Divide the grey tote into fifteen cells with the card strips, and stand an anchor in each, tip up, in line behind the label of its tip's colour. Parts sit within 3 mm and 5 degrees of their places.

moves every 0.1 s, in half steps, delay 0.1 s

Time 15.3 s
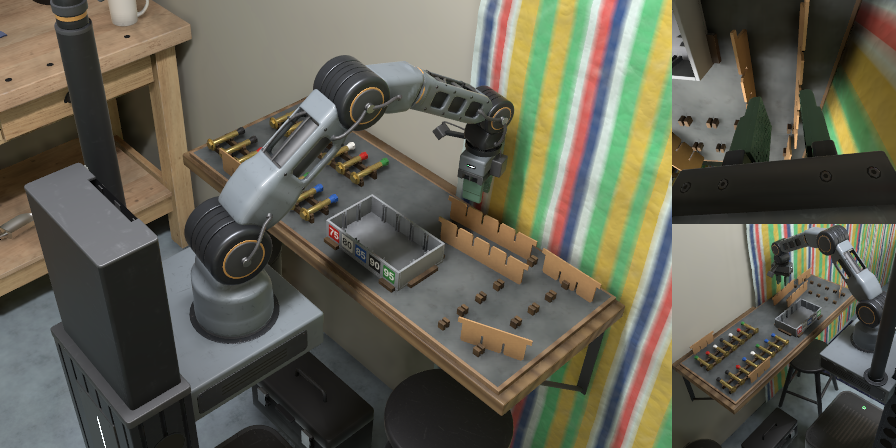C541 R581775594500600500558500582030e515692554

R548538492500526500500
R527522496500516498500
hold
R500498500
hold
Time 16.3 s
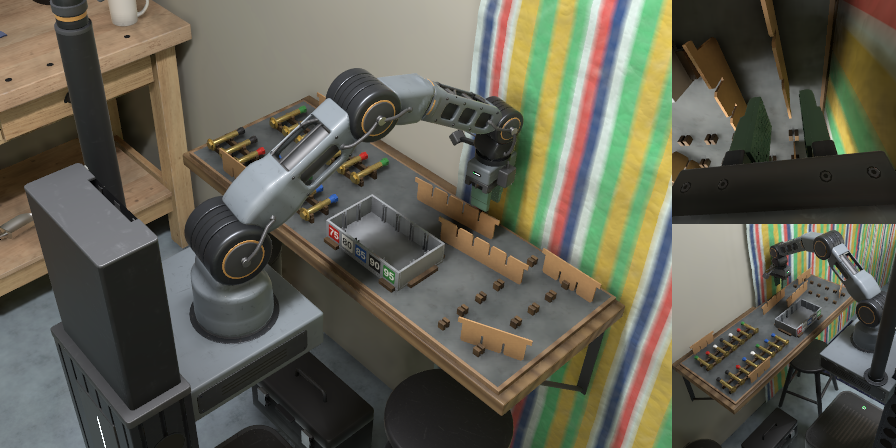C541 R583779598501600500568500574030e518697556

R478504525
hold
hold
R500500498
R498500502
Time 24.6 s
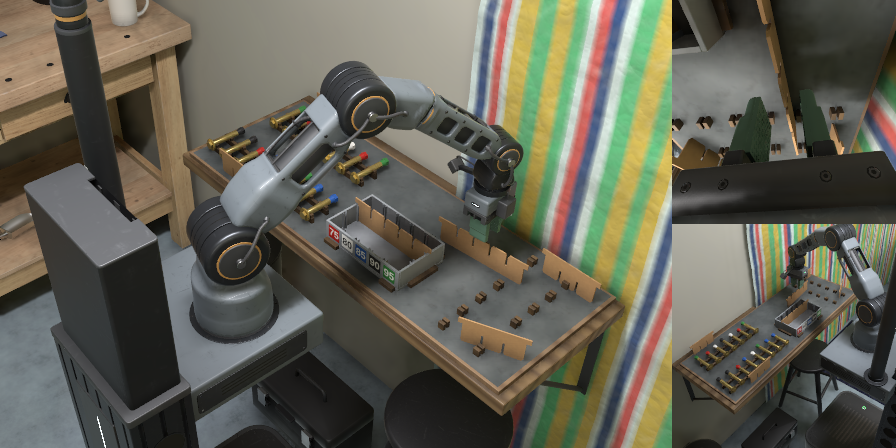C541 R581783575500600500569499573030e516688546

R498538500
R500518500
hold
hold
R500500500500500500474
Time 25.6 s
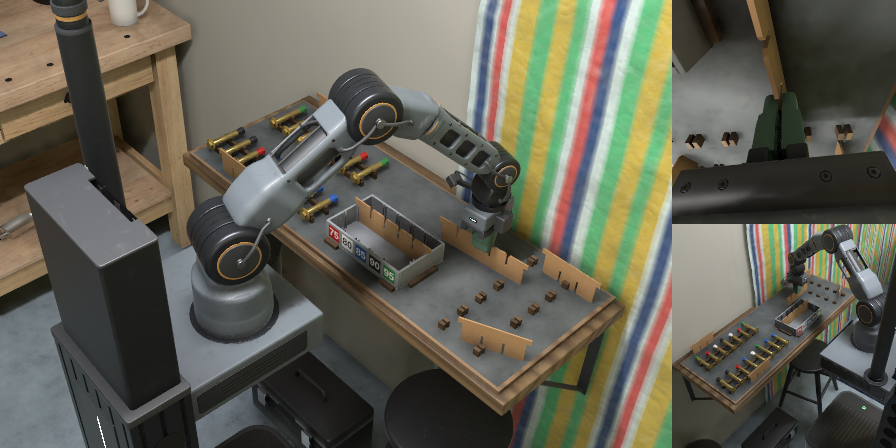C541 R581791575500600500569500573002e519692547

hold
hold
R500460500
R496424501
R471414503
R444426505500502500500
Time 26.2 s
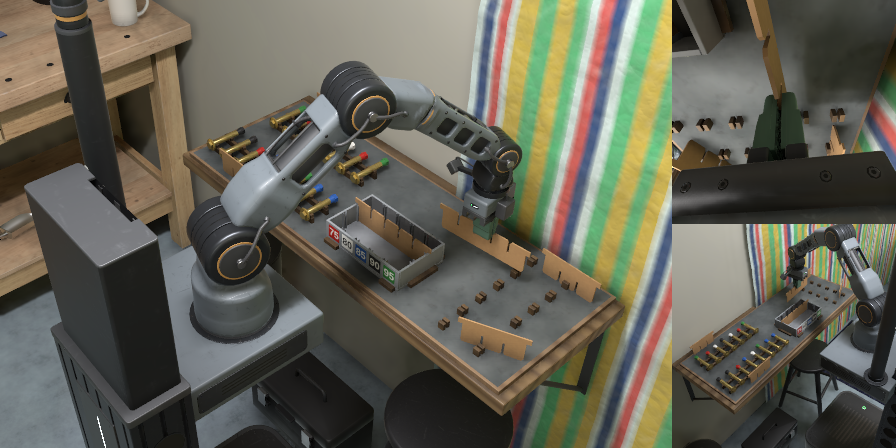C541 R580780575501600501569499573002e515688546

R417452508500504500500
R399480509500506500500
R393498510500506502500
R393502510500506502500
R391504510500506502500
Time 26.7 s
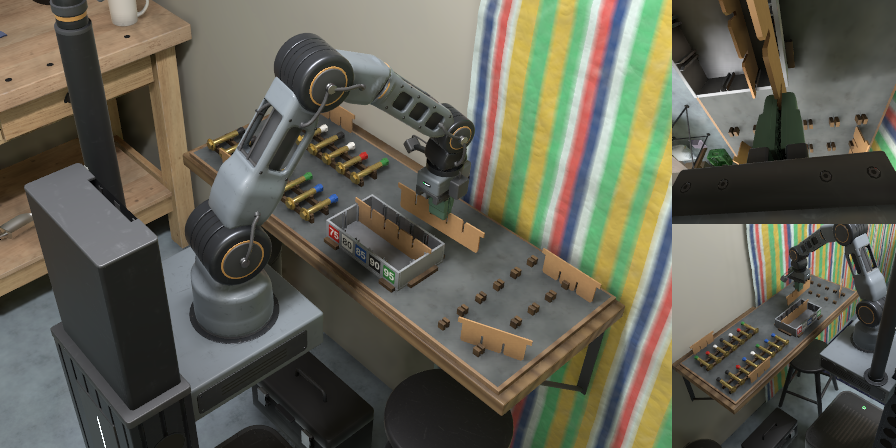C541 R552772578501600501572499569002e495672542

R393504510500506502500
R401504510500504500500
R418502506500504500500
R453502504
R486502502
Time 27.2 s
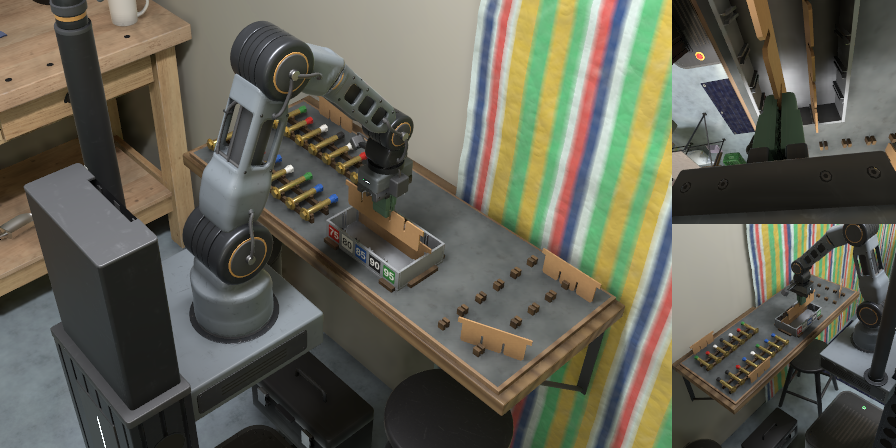C541 R529773580501600500575499566002e482667538

hold
hold
R500516500
R500534500502500502500
R500540500
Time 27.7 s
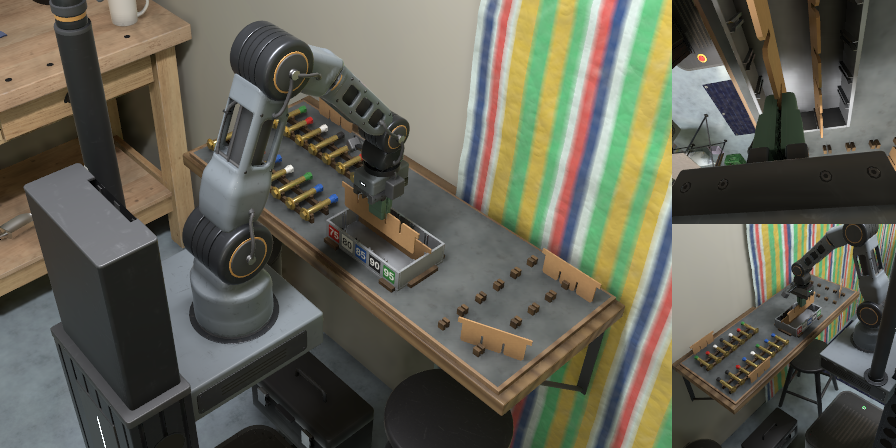C541 R529777580500600501575500566002e484668540

R500538500
R498546500
R500552500
R500540500
R500522500
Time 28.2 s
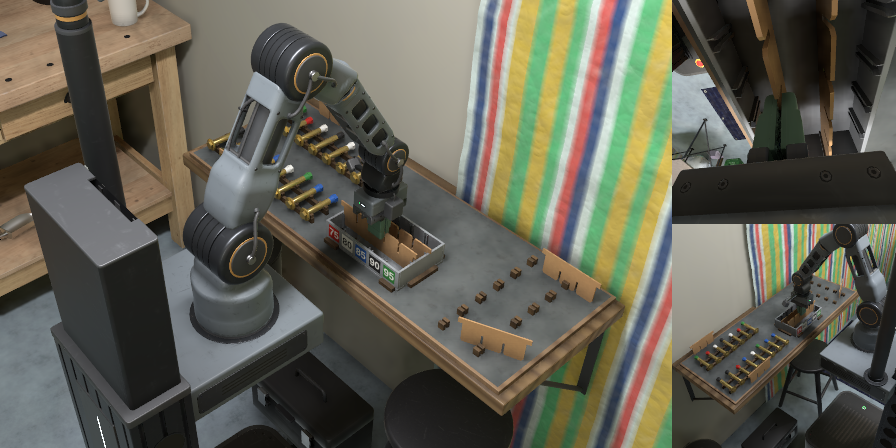C541 R529788580499600501575500566002e490671545

R500510500
hold
hold
R500502500500498500511
hold
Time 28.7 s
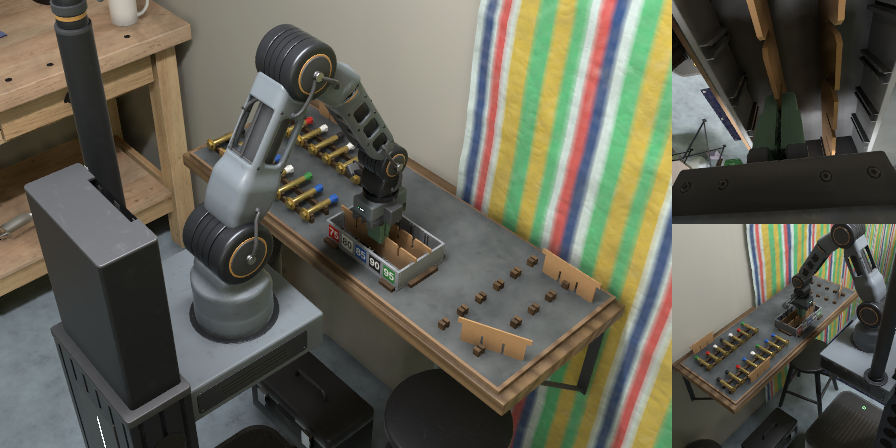C541 R529790580500600501575499566002e491672547

hold
hold
hold
hold
R502492498
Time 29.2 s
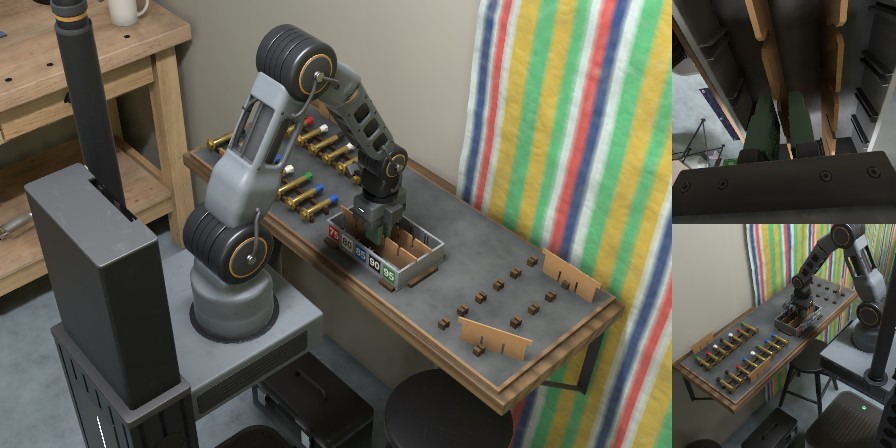C541 R529790580500600501574500567013e491672547

R505462493
R513434482
R530442452500494500500
R549468425500488500504
R559490413500484500500
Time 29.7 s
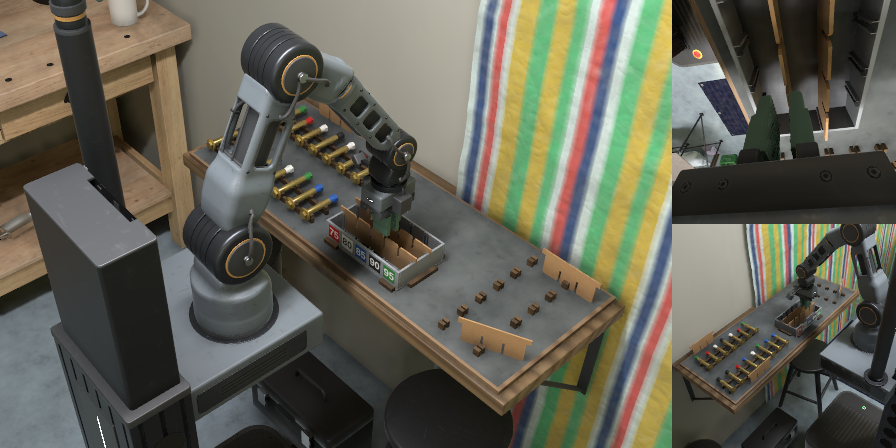C541 R535778570500600501571499570013e487668537

R560500409500482500509
R562506409498480500500
R562506407498480500505
R560506407500480500500
R560506407500482500503
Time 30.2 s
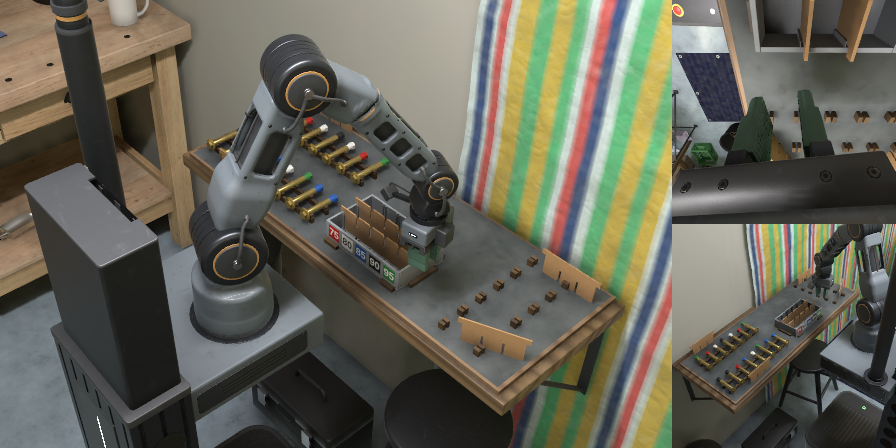C541 R550778548500600501559499580027e493669531

R562506407498482500500
R560508409498480498500
R555506416498482498500
R546504429498486500500
R527504458498492500500
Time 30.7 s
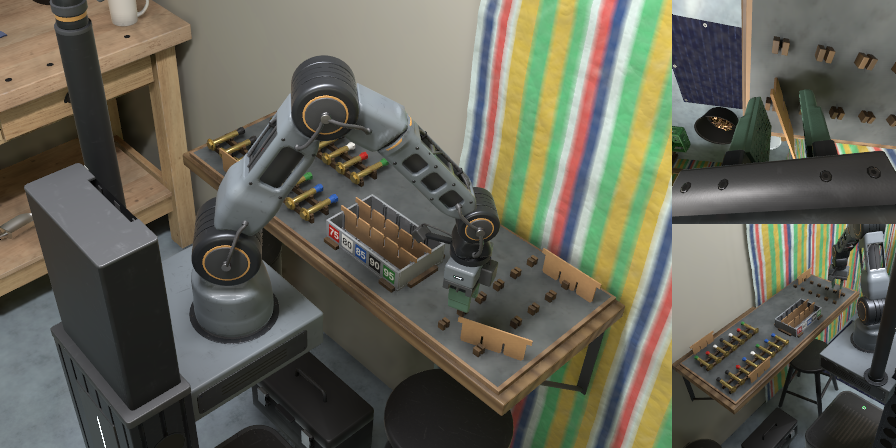C541 R567780522500600501544500590030e504674522

hold
hold
R500500500500500500500
R502500500
R502504500500500500496
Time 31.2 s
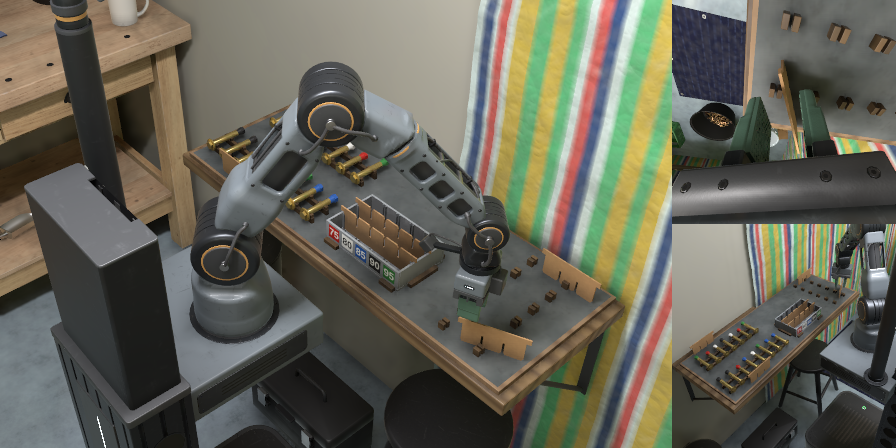C541 R568780521500600500543500590030e505674521

R502520500
R502538500
R502544500
R500538500
R500522500
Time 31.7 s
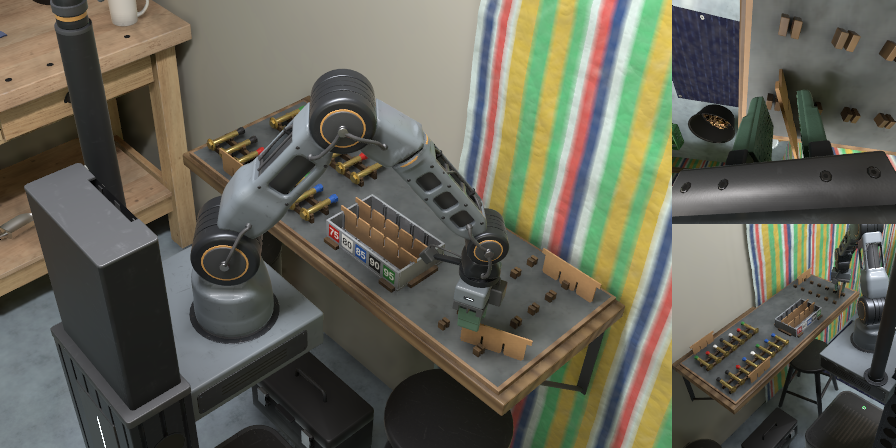C541 R568789521500600500543500590026e510678521

hold
hold
R500498500500500500474
hold
hold
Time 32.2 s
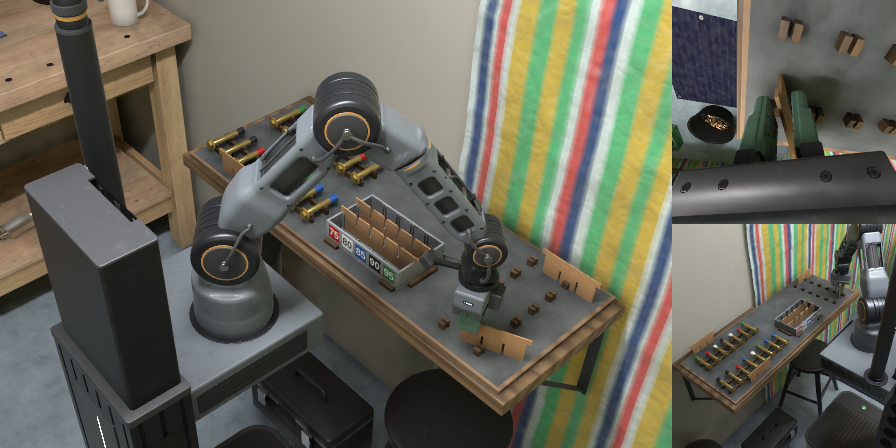C541 R569789521500600500543500590013e511679521

hold
hold
hold
R500460500
R498422502
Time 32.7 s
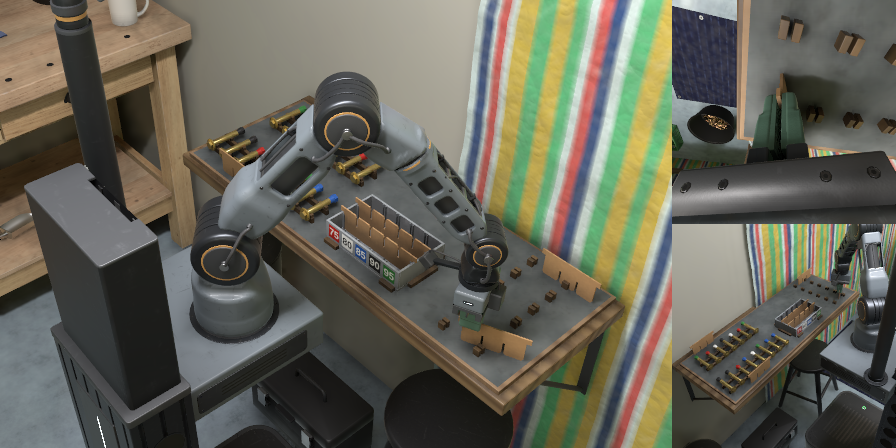C541 R568789521500600500543500590002e511679521

R485412518500496498500
R474426534500490500500
R471454540500478502500
R472480536500468502500
R471494538502464500500
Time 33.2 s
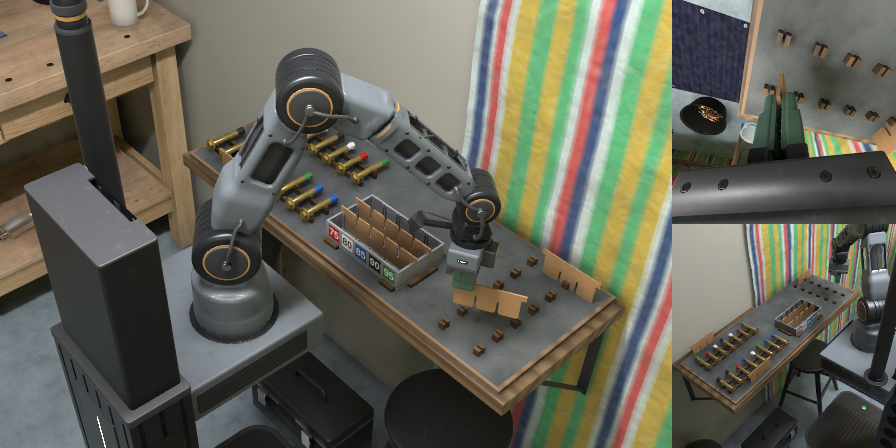C541 R562770528500600500529500596002e496669524

R469496541502462500500
R464498545500462500500
R461502548500462500500
R461502548500462500500
R463502549500462500500
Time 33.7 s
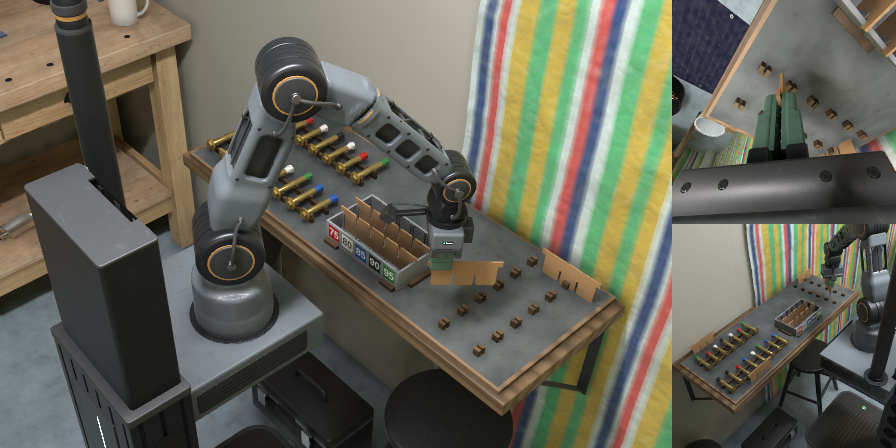C541 R553770541501600500493500600002e489667527

R463502549502462500500
R463502549502462500500
R461502548500462500500
R461502548500462500500
R461502548500462500500
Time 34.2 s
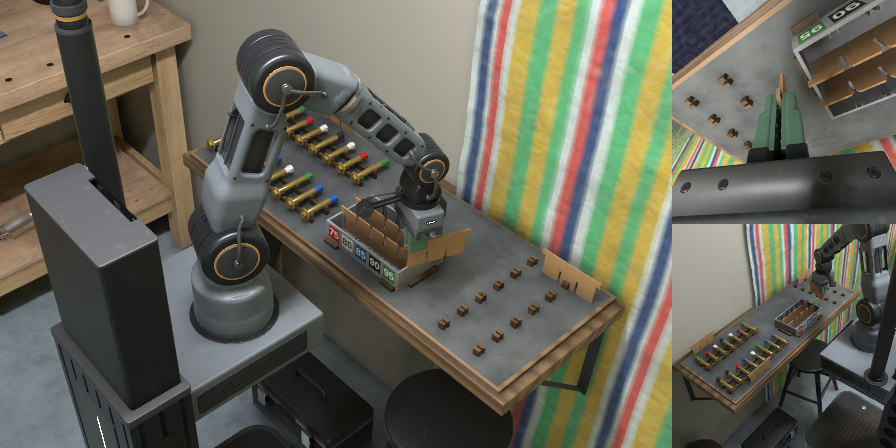C541 R543771553501600500461500592002e484666529

R461502548500462500500
R466502543500466502500
R472500536502472502500
R484500522502482500500
hold
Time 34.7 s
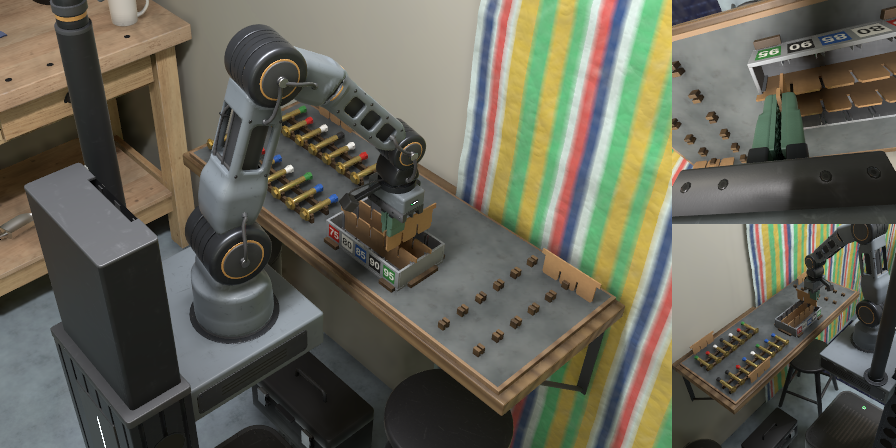C541 R534771565500600500434500575002e480665532

hold
hold
hold
R500508500
R498516500
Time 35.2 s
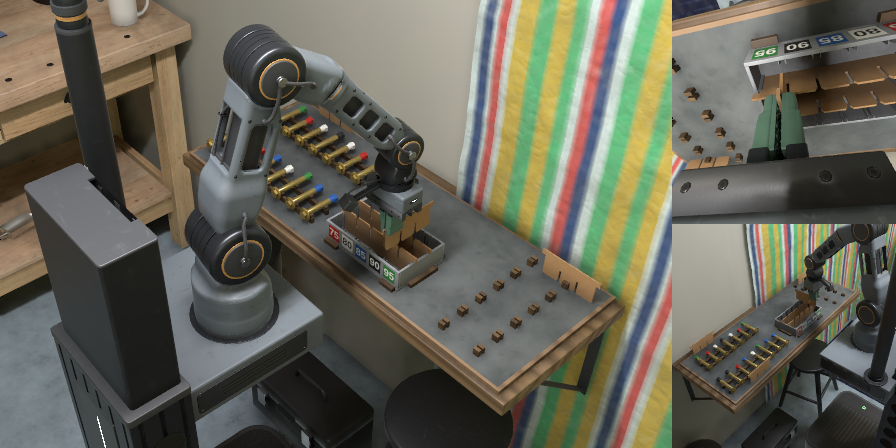C541 R534772565500600501434500575002e481665532

R498526500
R500538500
R500552500
R500558500
R500548500
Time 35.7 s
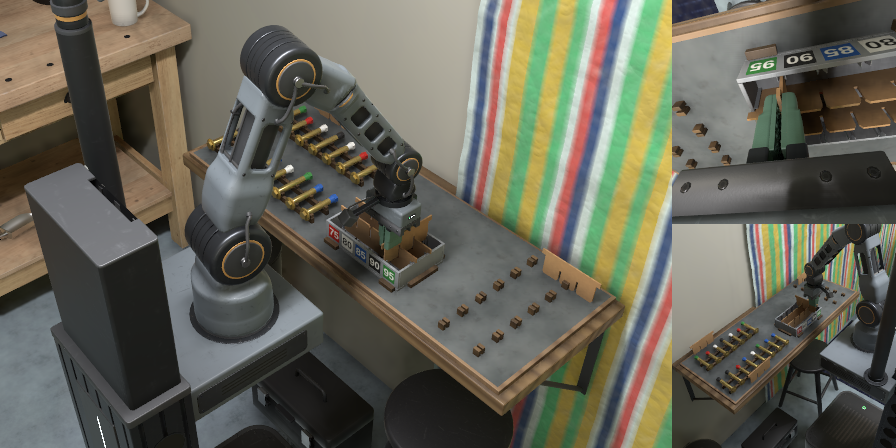C541 R534782565500600500434500575002e486667536

R500534500
R498516498
hold
R500500500
hold
R500500500498500500510
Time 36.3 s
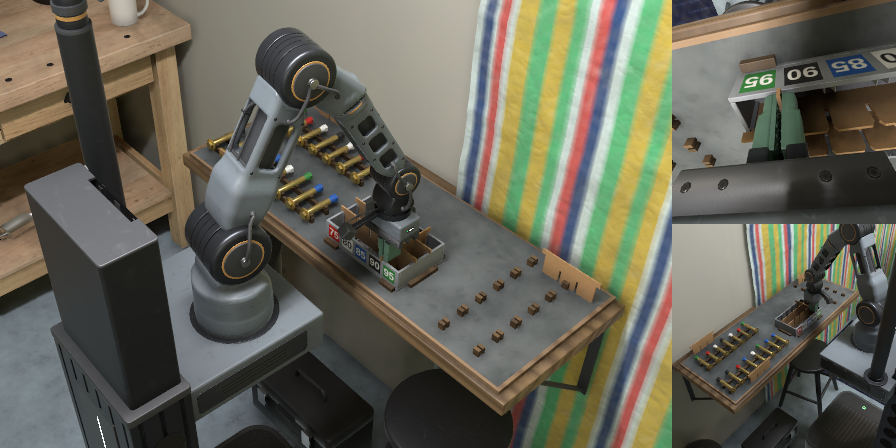C541 R534788565501600501434500575002e492670539

hold
hold
hold
hold
hold
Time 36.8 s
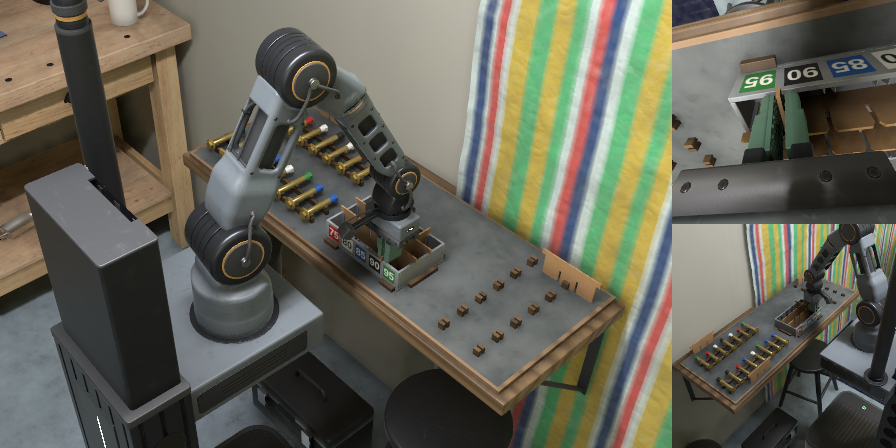C541 R534788565501600500434501575012e492670539

R500494500
R495464503
R488436512500498500500
R469444529500490500500
R452470545500482502500
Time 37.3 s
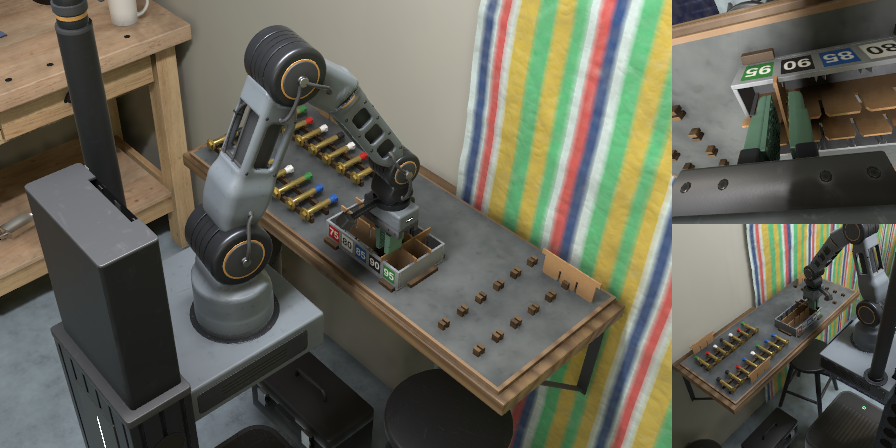C541 R533781566501600500434501575012e486667536

R444490554500472502500
R445500552500466500503
R445502550502464500500
R445504552502464500505
R447504552500464500500
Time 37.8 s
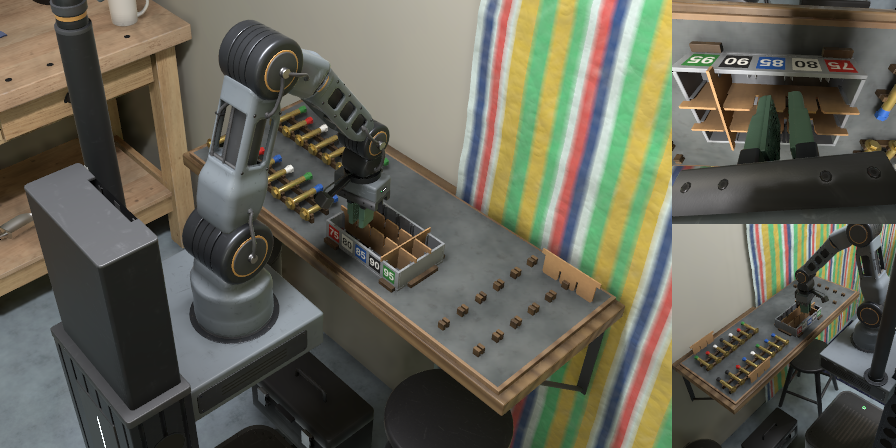C541 R517777580501600500415501552012e477666538

R447504552500464502507
R445504552500462502500
R445504552502462500503
R445504550502464500500
R445504550500464500500
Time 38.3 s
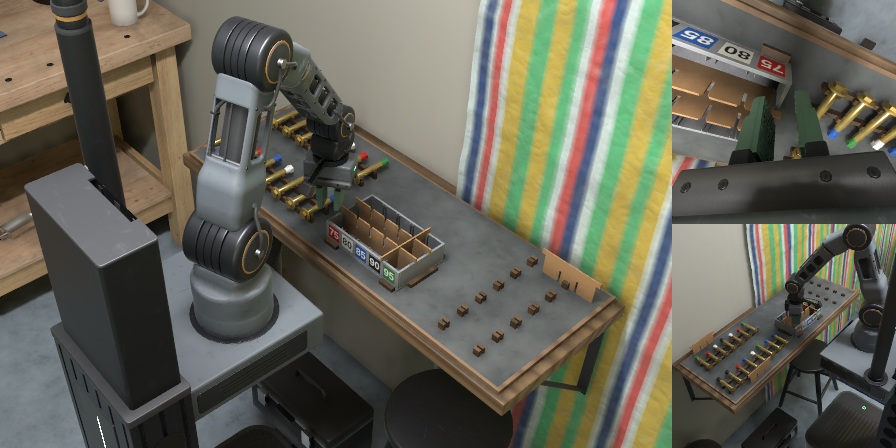C541 R502778594501600500402501520022e474667544

R447502552500464500500
R447504550500464502504
R447504550502464502500
R447504550502464500503
R445502552500464500500
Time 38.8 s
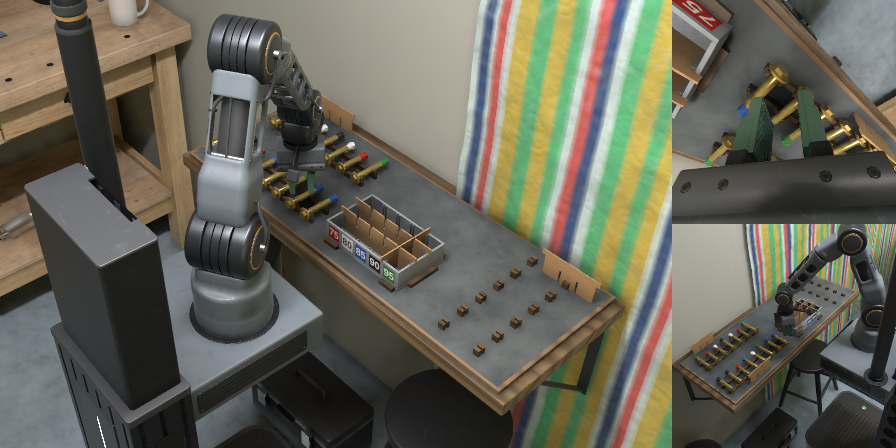C541 R487779608501600500401501486029e471669552

R445504552500464500500
R447504550500464502500
R447502550500464502500
R447502550502464500500
R447504548502466500500
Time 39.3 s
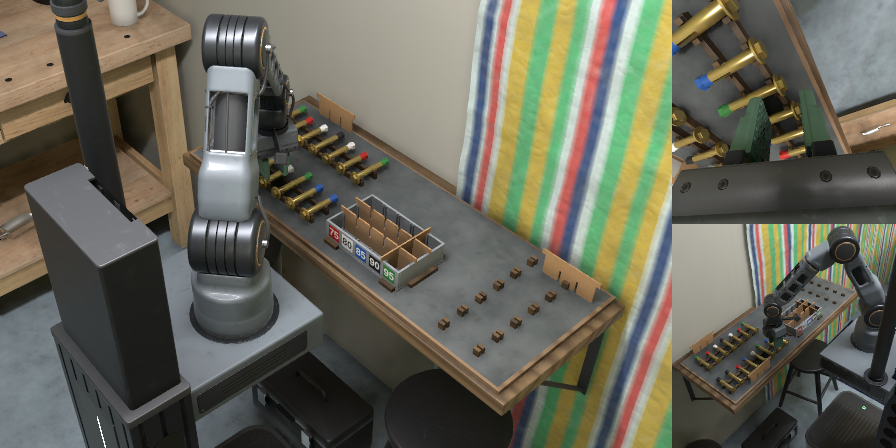C541 R474779621501600500410500456029e467672560

R452504545500470500500
R459502538500474500500
R476500522500484502500
R493500507
R500500500502500500500
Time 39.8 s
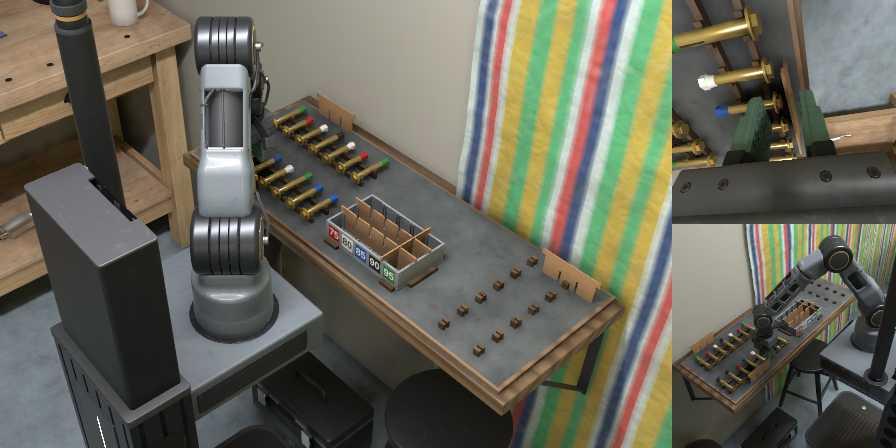C541 R462780631501600500425500434029e462677567

hold
hold
R500518500500500500497
R498538498
R498544498
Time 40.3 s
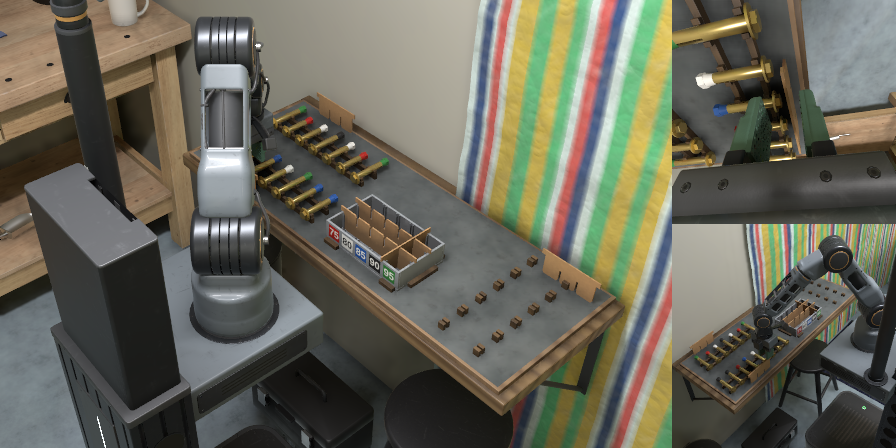C541 R462781631501600501425501434029e462677567

R498538498
R500522498
hold
R500500500
R500500500500500500474
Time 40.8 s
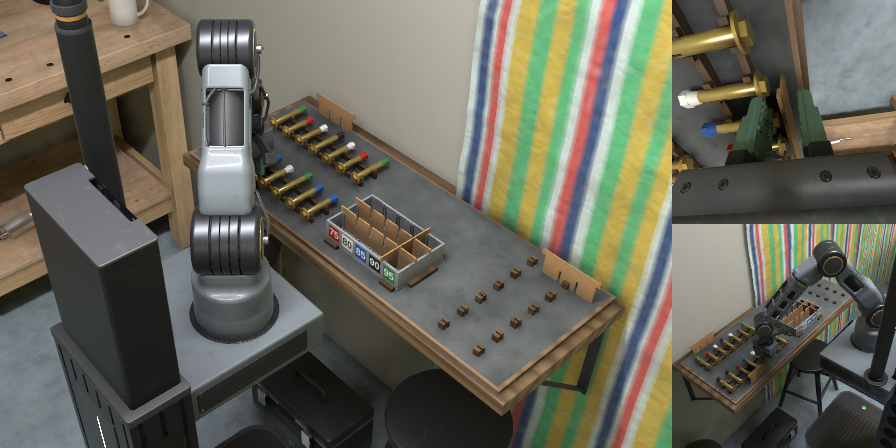C541 R462789631501600501425501434026e462680571

hold
hold
hold
hold
hold
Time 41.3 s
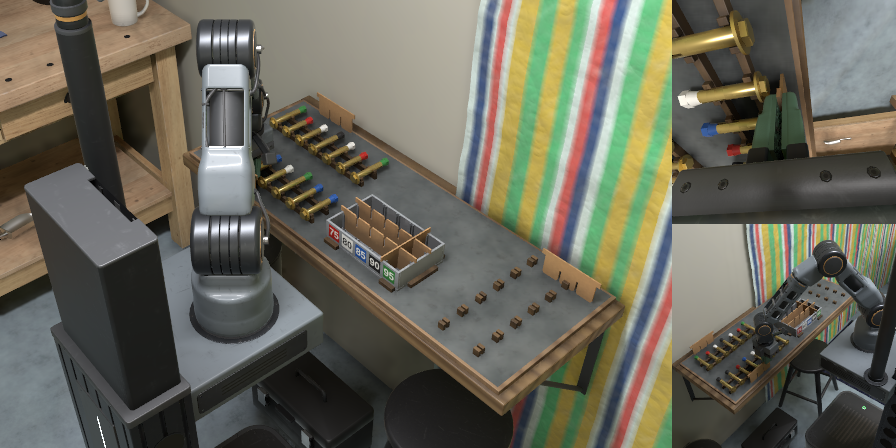C541 R462789631501600501425501434003e462680571

R500464500
R502426498
R507406493
R516412487
R528438476498510502500
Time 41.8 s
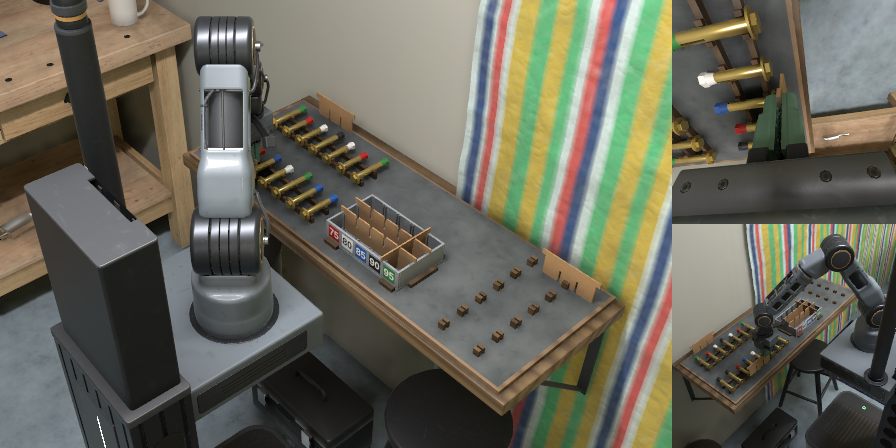C541 R463774630501600501425501434002e463673561

R538468466500522502500
R543490463500532500500
R545500463500536498500
R545502463500536500500
R545502461500536500500
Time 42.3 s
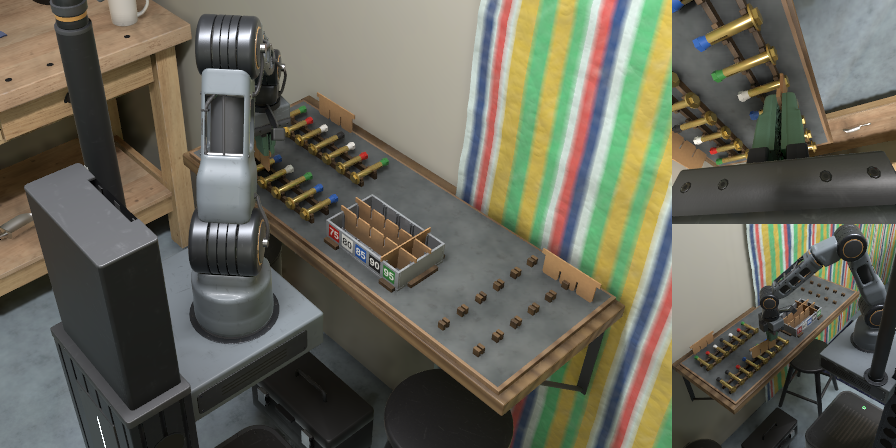C541 R472767622500600501412501452002e466669553

R543504461498534500500
R543504461498536500500
R545502461500536500500
R545502461500536498500
R545504461500536498500
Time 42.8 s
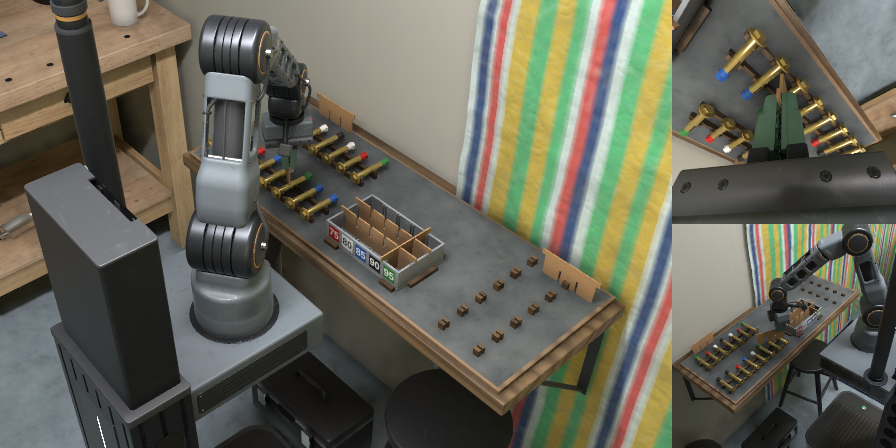C541 R486768610500600501401500487002e469666545

R545504463500534500500
R545502461500536500500
R545502461500536500500
R545502461498536500500
R543504463498534500500
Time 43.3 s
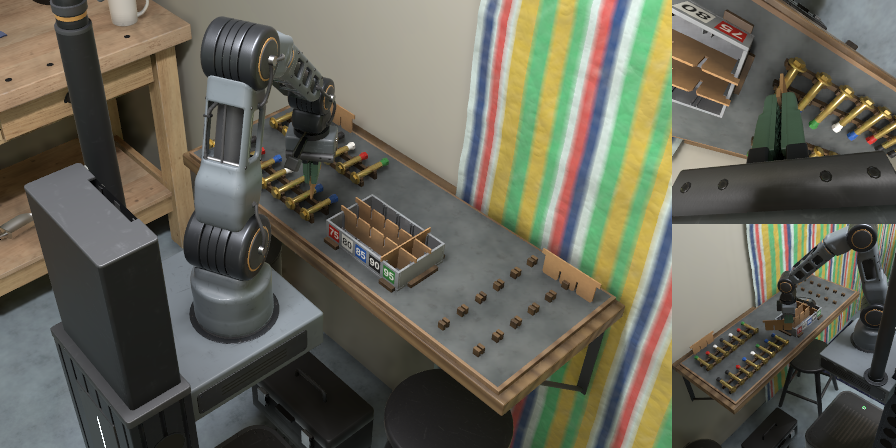C541 R498769599500600501402500521002e472665540

R543504463500536500500
R545502461500536498500
R545502461500536498500
R545504461500536500500
R545504461500536500500
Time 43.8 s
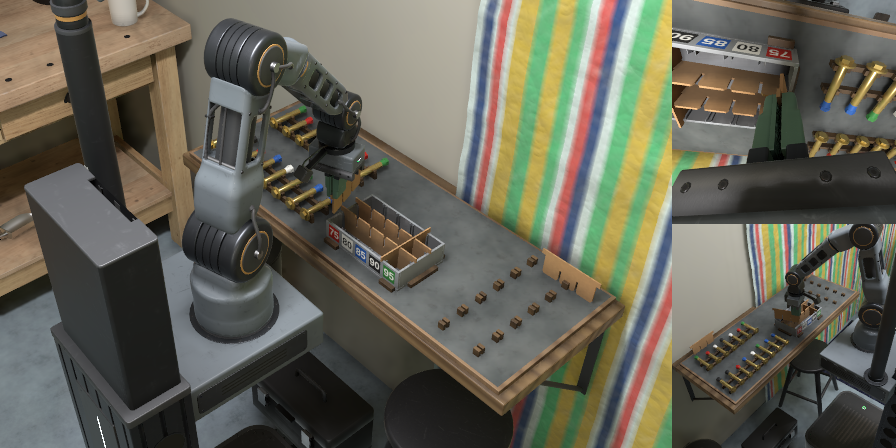C541 R510770589500600501415500553002e474665537

R543502463498534500500
R538502466498530500500
R533502471500526500500
R521502483500516498500
hold
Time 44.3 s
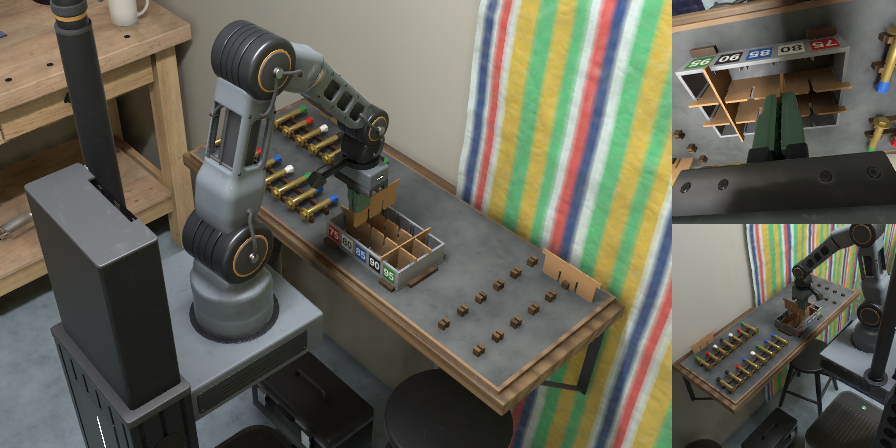C541 R521771580500600501434499575002e477665535

hold
hold
hold
R498508500500500502500
R498516498
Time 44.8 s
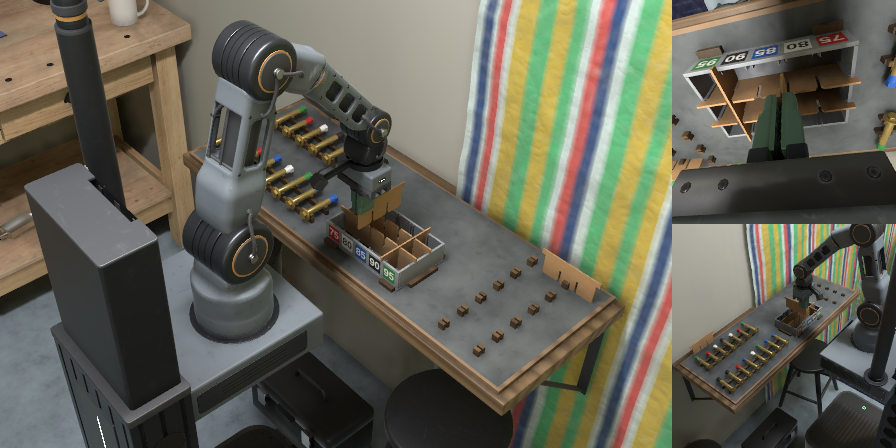C541 R521771580501600500434500575002e477665536

R498528498
R500538500
R500550502
R500558500
R500550500
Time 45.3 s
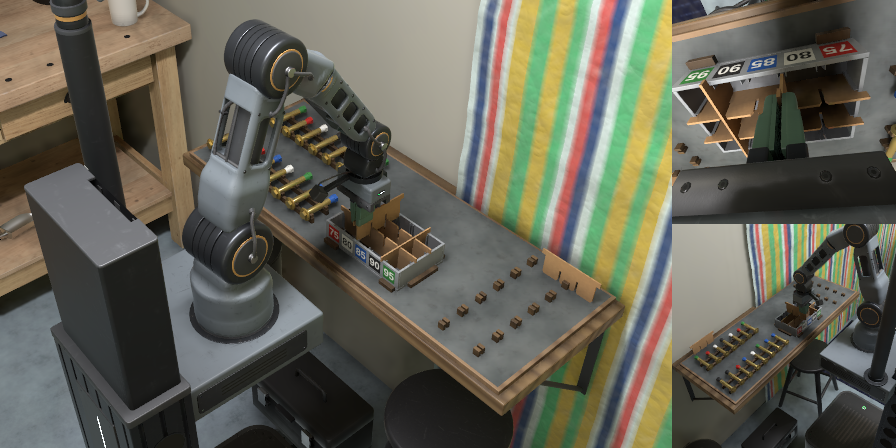C541 R521780580500600500434500575002e481667540

R500534500
R500516500
hold
hold
R500500500500500500510
hold
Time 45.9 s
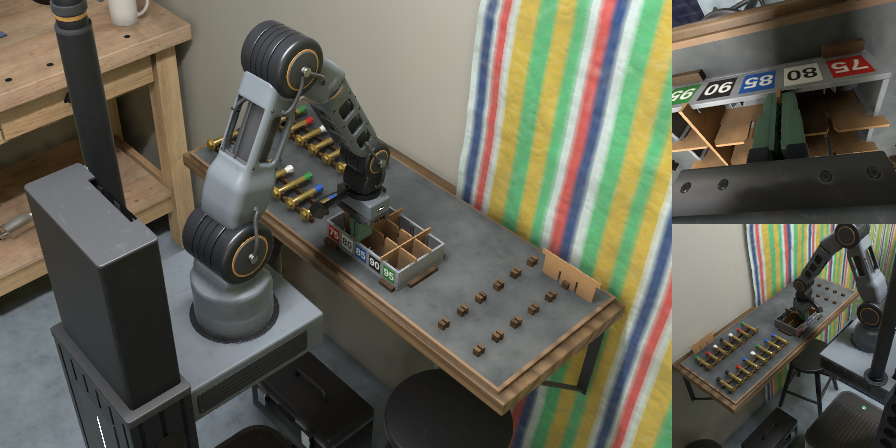C541 R521788580500600500434500575002e486670545

hold
hold
hold
hold
R502494498
R512466498
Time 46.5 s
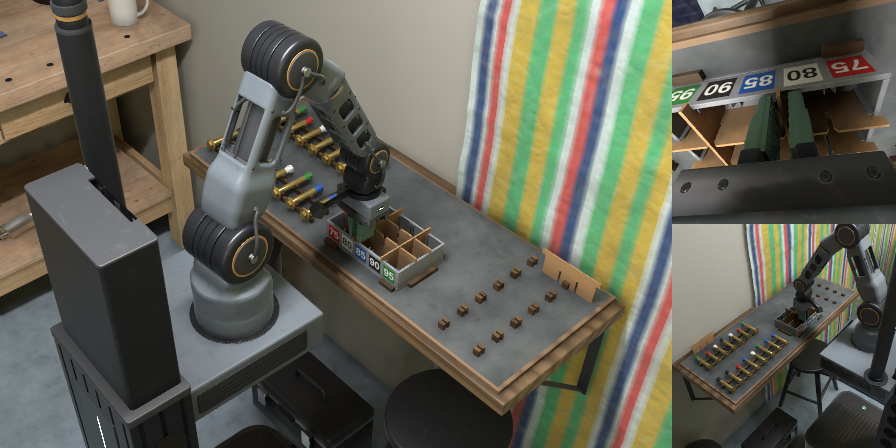C541 R521788580500600500434500575012e486670545

R525442496500502500500
R542452493500512500500
R558474492500524500500
R568492491500532500500
R571498490500534500503
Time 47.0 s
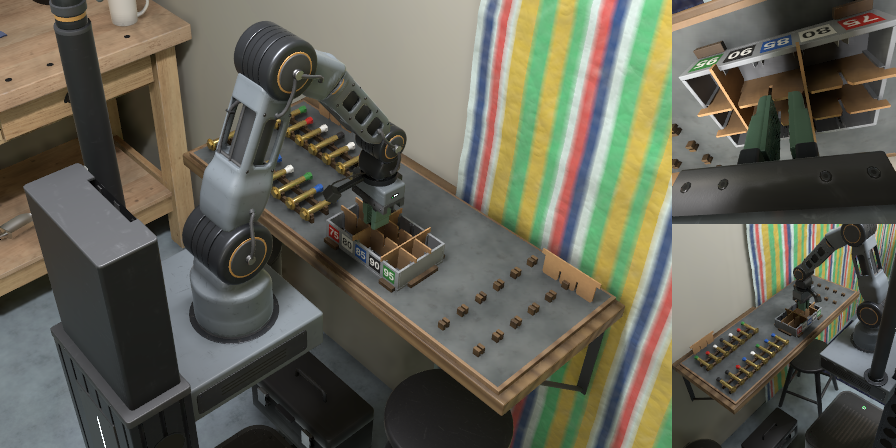C541 R531778578500600501444500583012e487668540

R571502490500536500500
R569504489500536500505
R571502490500536500500
R571502490498536500507
R571502490498536498500
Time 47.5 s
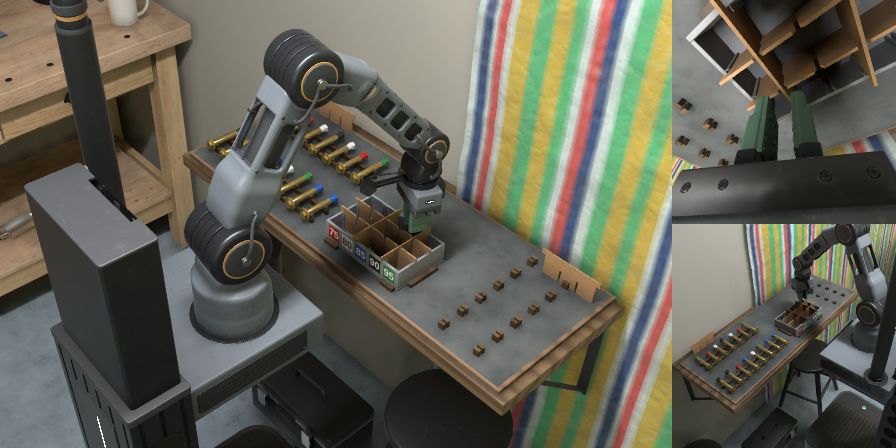C541 R549778575499600501471499596017e496672542

R571504490500536498503
R569504489500536500500
R571502490500536500500
R571502490500534500500
R569502489500534500505
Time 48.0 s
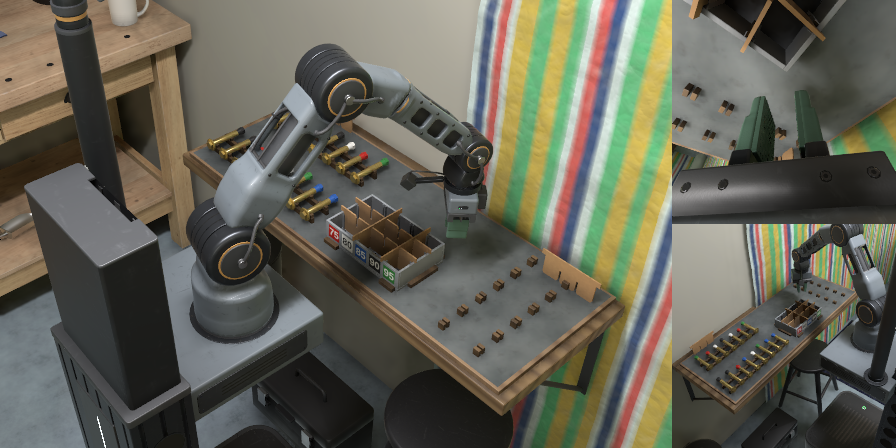C541 R570779572500600501509499600022e509681543

R569504489500534498500
R571504490500536498500
R569502489500536500500
R570502492500536500503
R568502491500534500500
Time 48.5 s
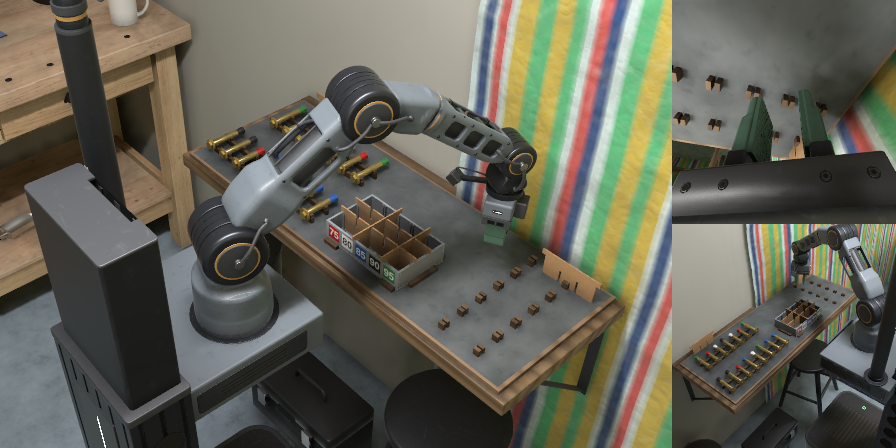C541 R587779570500600501538499592027e518690543

R569504489498534500500
R569504489498536498500
R569502489500534498500
R564502491500532498500
R552502493500526500500
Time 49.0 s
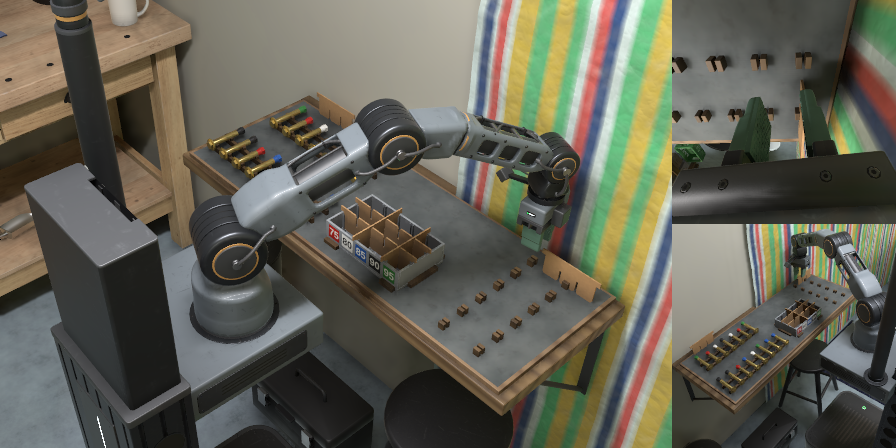C541 R606780567500600500566500575030e530705542

R529502497500514500500
R510500500
R500498500500500498500
hold
hold
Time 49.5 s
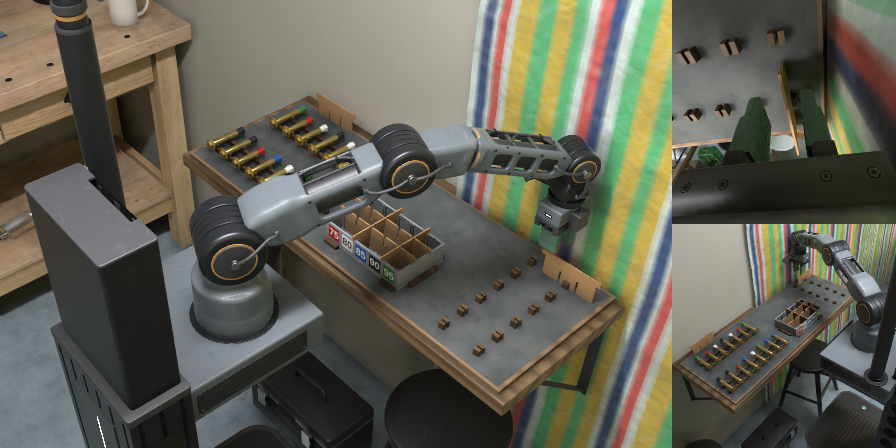C541 R613780566500600501575499566030e534714542

R502520500500500500496
R502538498
R502542498
R500536498
R500522500500500498500
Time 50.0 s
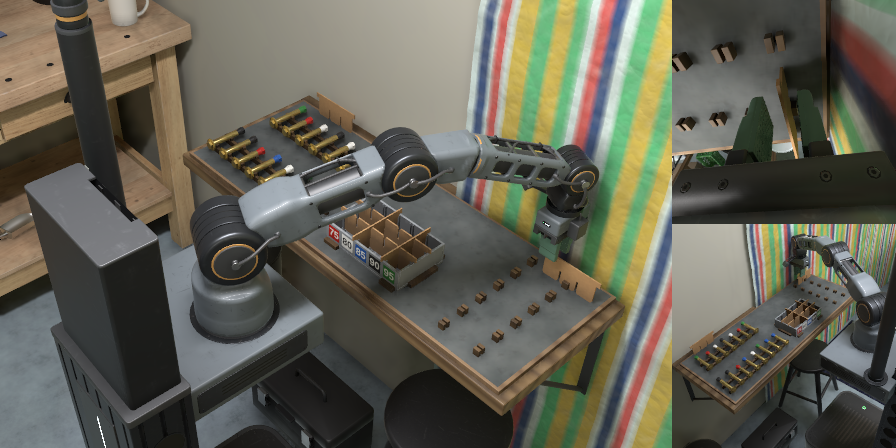C541 R614787565500600501575500566026e535718542

hold
hold
R500498500500500500474
R500500500
hold
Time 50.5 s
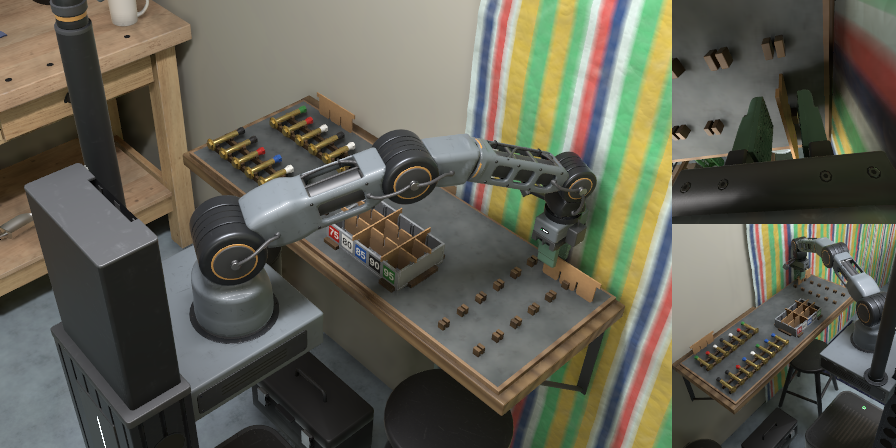C541 R614789565501600501575499566026e535718542

hold
hold
hold
hold
hold
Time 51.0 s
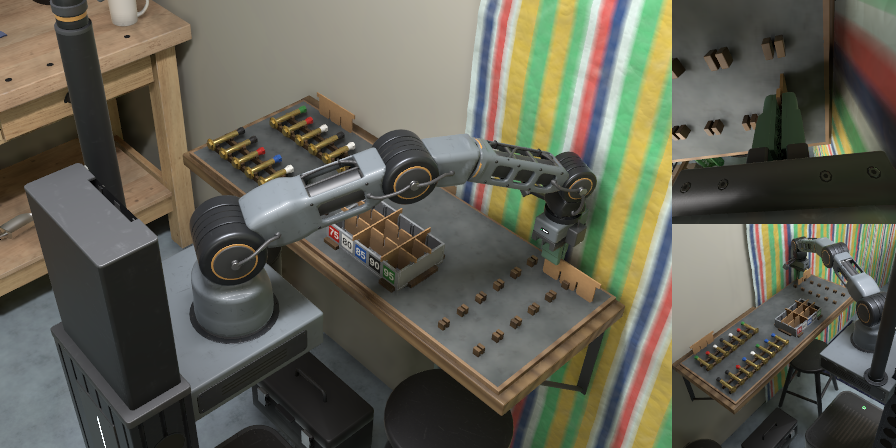C541 R614789565501600501575499566002e535718542

hold
hold
hold
hold
hold
